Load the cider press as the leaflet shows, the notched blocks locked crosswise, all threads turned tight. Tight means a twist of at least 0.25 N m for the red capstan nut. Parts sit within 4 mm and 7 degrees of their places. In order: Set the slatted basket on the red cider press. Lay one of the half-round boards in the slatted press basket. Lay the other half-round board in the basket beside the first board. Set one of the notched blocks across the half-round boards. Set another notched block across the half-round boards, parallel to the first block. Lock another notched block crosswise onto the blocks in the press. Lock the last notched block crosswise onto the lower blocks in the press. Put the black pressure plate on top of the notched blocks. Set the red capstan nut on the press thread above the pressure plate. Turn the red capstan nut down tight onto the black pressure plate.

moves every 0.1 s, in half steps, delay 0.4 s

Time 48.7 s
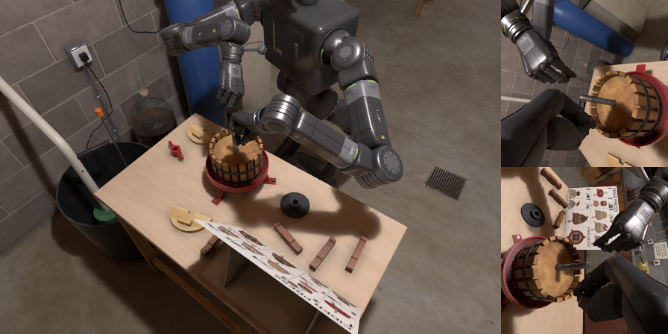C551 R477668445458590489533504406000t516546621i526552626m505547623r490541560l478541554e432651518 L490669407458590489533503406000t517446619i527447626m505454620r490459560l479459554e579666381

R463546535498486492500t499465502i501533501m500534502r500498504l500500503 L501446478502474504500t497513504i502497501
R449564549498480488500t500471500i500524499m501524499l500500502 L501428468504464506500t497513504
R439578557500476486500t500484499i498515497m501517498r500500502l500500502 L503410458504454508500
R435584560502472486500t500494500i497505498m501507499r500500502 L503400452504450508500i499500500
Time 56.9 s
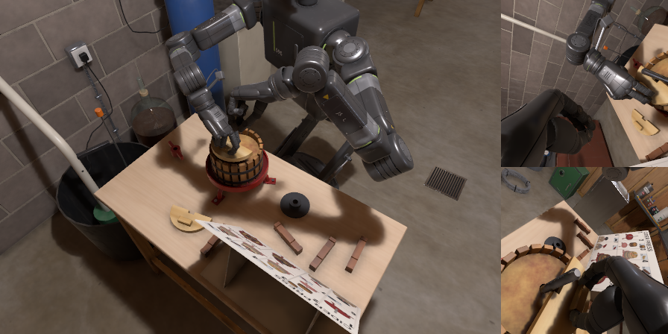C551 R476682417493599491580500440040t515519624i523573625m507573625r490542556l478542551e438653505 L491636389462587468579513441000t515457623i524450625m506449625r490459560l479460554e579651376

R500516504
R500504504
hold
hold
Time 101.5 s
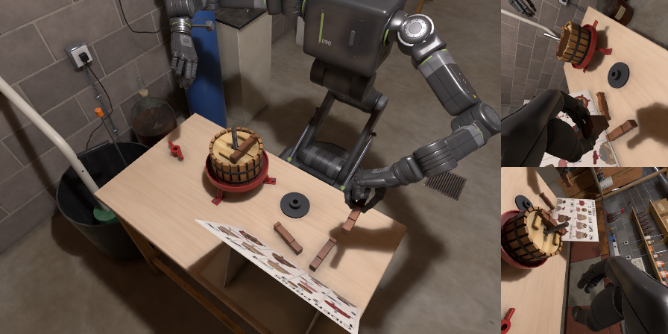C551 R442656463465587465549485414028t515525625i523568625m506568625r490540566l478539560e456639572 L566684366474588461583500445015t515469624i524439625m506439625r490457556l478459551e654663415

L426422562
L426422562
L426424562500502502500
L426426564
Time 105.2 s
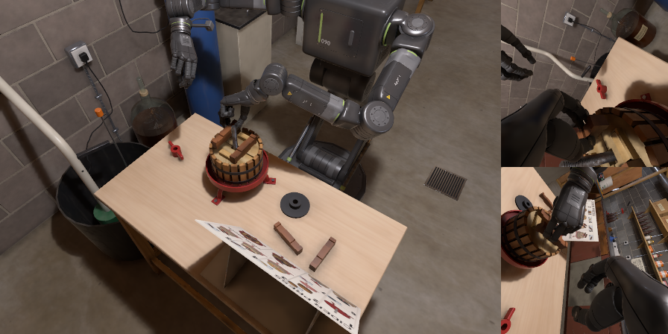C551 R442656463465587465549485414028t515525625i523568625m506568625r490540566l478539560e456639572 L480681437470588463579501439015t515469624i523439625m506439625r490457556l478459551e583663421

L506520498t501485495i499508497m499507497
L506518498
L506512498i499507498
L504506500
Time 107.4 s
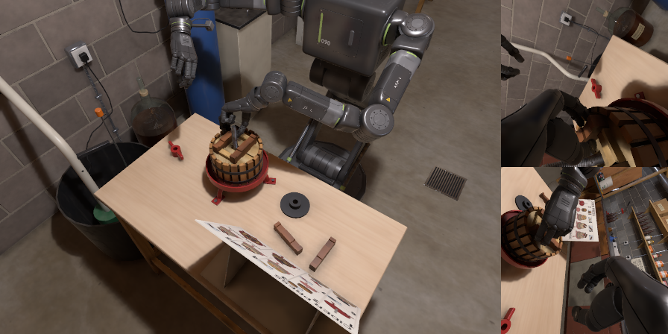C551 R442656463465587465549485414028t515525625i523568625m506568625r490540566l478539560e456639572 L481688437470588462578500438028t514474624i523432625m506432625r490459560l478460554e585666421

L504494500r500500501
L504480500l501500501
L506462500t500503500i500497500m500497500
L514440498502496502500t500504500i500496500m500496500
L532432493504492502500t500504500
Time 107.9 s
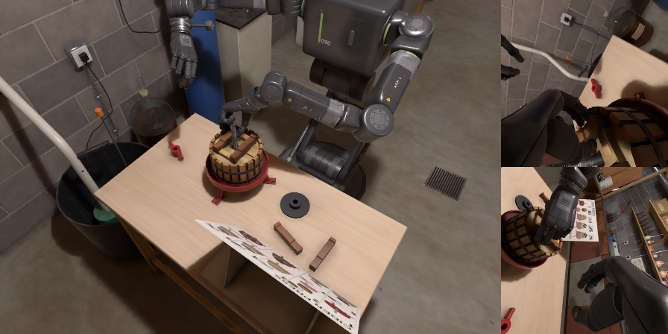C551 R442656463465587465549485414028t515525625i523568625m506568625r490540566l478539560e456639572 L481688437470588462578500438028t515474624i523432625m506432625r490460565l478460559e585666421

L566452484510484506500
L599484476514476508500
L617506469518470508500
L621512465520468508500e621536477
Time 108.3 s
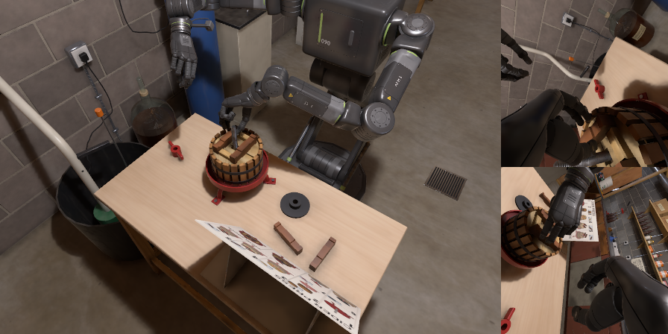C551 R442656463465587465549485414028t515525625i523568625m506568625r490540566l478539560e456639572 L482682437470588462579500439032t515477624i523430625m506430625r490460566l479461559e584664420

L613524457520466508500e622532487
L603532442520462506500
L584542426522458503500
L566548412522458499500
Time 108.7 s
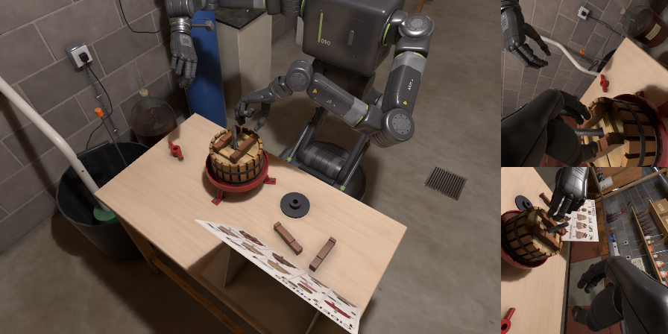C551 R442656463465587465549485414028t515525625i523568625m506568625r490540566l479539560e456639572 L499676433471589466587510452036t515479624i523428625m506428625r490460566l479461559e600667414

L544554401520458496500
L529556395518458496500
L513558394518460494500
L507558392518460492500
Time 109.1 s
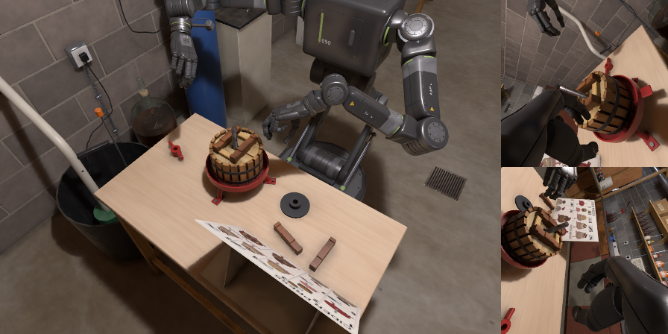C551 R442656463465587465549485414028t515525625i523568625m506568625r490540566l479539560e456639572 L519682422475592472596519478036t515479624i523428625m506428625r490460566l479461559e624673413

L505558392518460492500
L505558392516460492500
L503558392516462494500
L503558394516462494500
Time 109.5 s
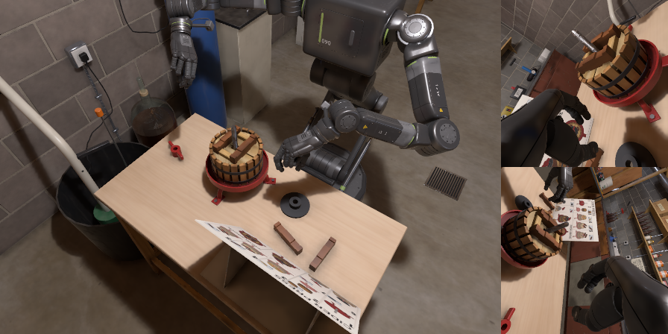C551 R442656463465587465549485414028t515525625i523568625m506568625r490540566l478539560e456639572 L526694401485597479598517509036t515479624i523428625m506428625r490460566l479461559e631676415

L502554400516464494500
L502546412512468494500
L502532434508478496500
L501520458504486498500
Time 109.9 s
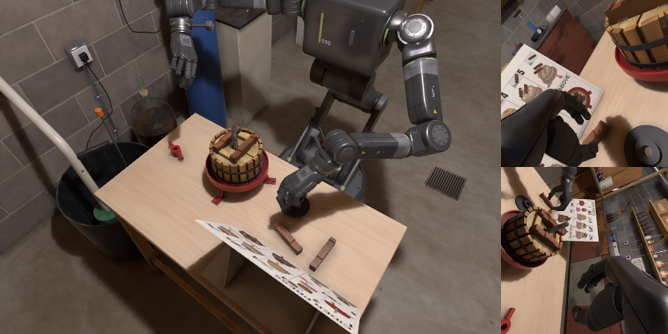C551 R442656463465587465549485414028t515525625i523568625m506568625r490540566l479539560e456639572 L527707380494599489592509537036t515479624i523428625m506428625r490460566l479461559e625677415

L500508480502492500500
L502502494
hold
hold
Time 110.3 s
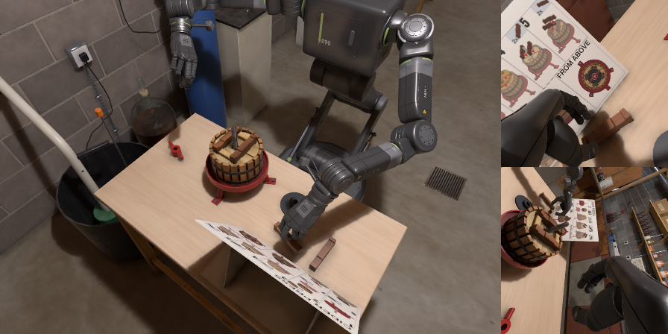C551 R442656463465587465549485414028t515525625i523568625m506568625r490540566l478539560e456639573 L528717362500600499582501557036t515479624i523428625m506428625r490460566l479461559e615676415

hold
hold
hold
hold
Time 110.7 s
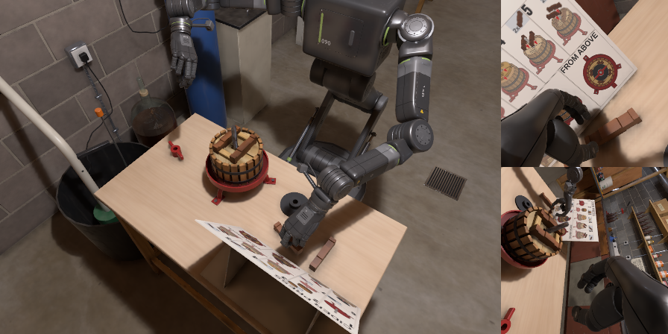C551 R442656463465587465549485414028t515525625i523568625m506568625r490540566l478539560e456639573 L527718359500600500580500560036t515479624i523428625m506428625r490460566l479461559e613675415

hold
L500512502t500499500i500501500m500501500
L500526502
L502540504500500498500
L502542502t500497500i500503500m500503500
L502538502t500495500i500505500m500505500
L502528500i500505500m500505500
L502516500t500496500i500505500m500505500
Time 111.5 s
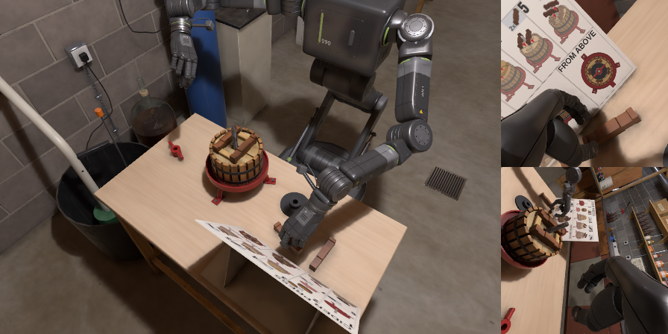C551 R442656463465587465549485414028t515525625i523568625m506568625r490540566l478539560e456639573 L527721360500600500580500560035t515478624i523429625m506429625r490460566l479461559e613676416

Lt500496500i500505500m500505500
Lt500496500i500505500m500505500
Lt500496500i500505500m500505500
Lt500501500m500501500
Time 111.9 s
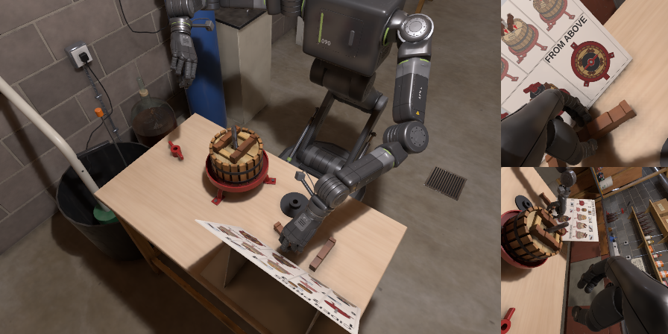C551 R442656463465587465549485414028t515525625i523568625m506568625r490540566l479539560e456639573 L527729360501600500580499560026t515474624i523433625m506433625r490460566l479461559e611678418

Lt501492498i500504499m500503498r500500499l500500499
Lt501482494i499507497m500507496r500500497l500500497
Lt502476491i498510496m500510495
Lt502478492r500500497l501500497
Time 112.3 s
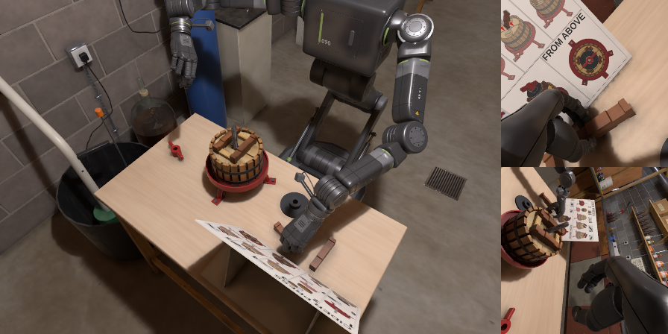C551 R442656463465587465549485414028t515525625i523568625m506568625r490540566l478539560e456639573 L527730360501600500580500560018t515471625i523438626m506438626r490460566l479461559e611679418

Lt502478493i498511496m499511496r500500497
Lt502479493l500500498
L502488502r500500497l500500498
L502472502
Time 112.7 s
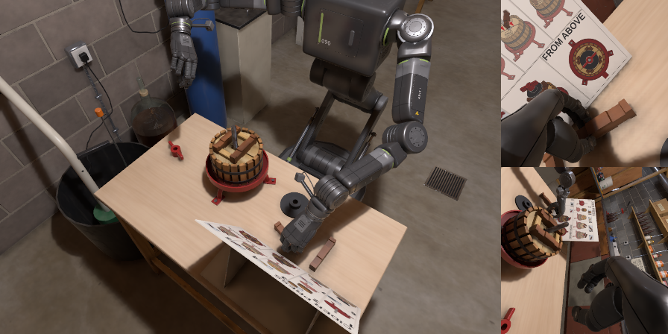C551 R442656463465587465549485414028t515525625i523568625m506568625r490540566l478539560e456639573 L527730360501600500580499560015t515469624i524439625m506439625r490460564l479460557e611679418

L500448504r500499497l500499498
L494428510
L481414526500496500500e500474484
Re500494502 L467408543500492500500r499499498l500499498
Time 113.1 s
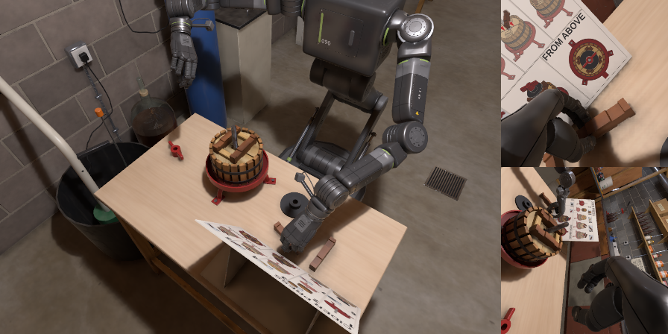C551 R442656463465587465549485414028t515525625i523568625m506568625r490540566l478539560e456639573 L527729360501600500580499560015t515469624i523439625m505439625r490460560l479460554e611679418

L455408559500490500500
L450408565500490502500
L450408567500490502500r500498499
L450410567500490500500
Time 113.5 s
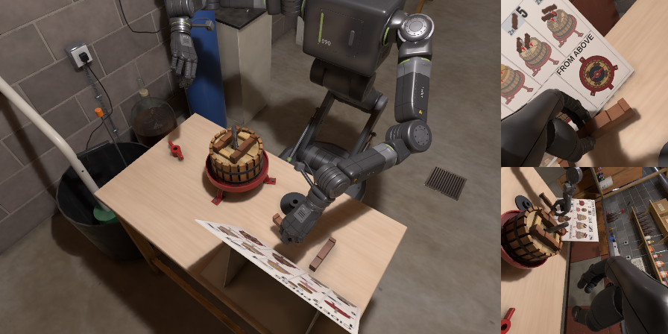C551 R442656463465587465549485414028t515525625i523568625m506568625r490540566l478539560e456639573 L525717362500600500580500560015t515469624i523439625m505439625r490459558l479459552e612675415

L448408567502490500500
L450410565502490500500
L448414567500490500500
L444424573500490500500
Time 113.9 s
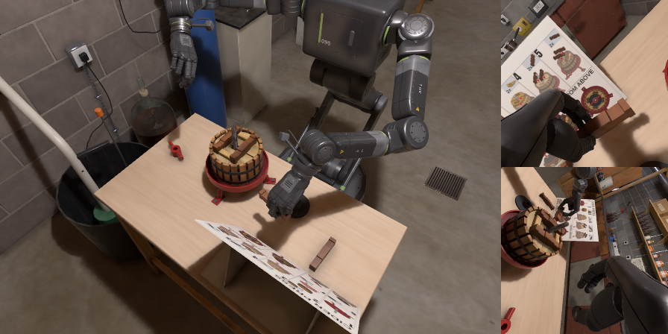C551 R442656463465587465549485414028t515525625i523568625m506568625r490540566l478539560e456638573 L516699374500600499575501566015t515469624i523439625m505439625r490458556l478459551e607671414

L438442581500490500500
L434468586500490500500e425472532
L434494586500490500500
L438514583500490500500
